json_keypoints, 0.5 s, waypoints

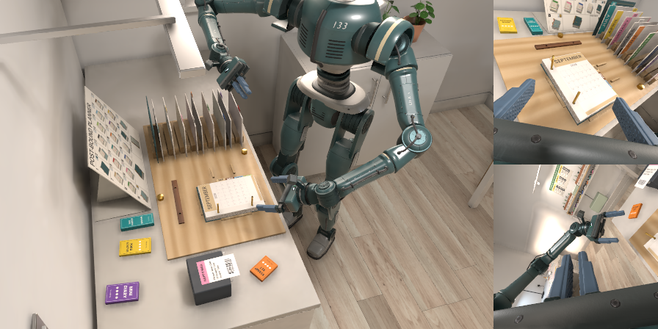R 402 -86 347, 34 93 -16, 54 -34 -77, 10. L 548 146 149, 24 -85 -46, -95 -30 7, 110. Base. Camera 1266 677 1199, -53 -46 -72, -67 74 2
{"right": {"points": [361.4, -196.6, 365.9, 394.3, -80.5, 358.0, 410.5, -90.5, 335.0]}, "left": {"points": [519.0, 248.6, 204.5, 485.9, 126.3, 153.6, 609.4, 165.8, 144.4]}, "base": [0.0, 0.0, 0.000]}

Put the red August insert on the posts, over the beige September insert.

{"right": {"points": [263.4, -322.9, 317.5, 289.5, -219.8, 260.0, 312.2, -236.0, 249.1]}, "left": {"points": [519.2, 248.4, 204.3, 486.1, 126.2, 153.4, 609.6, 165.8, 144.1]}, "base": [0.1, -0.1, 0.000]}
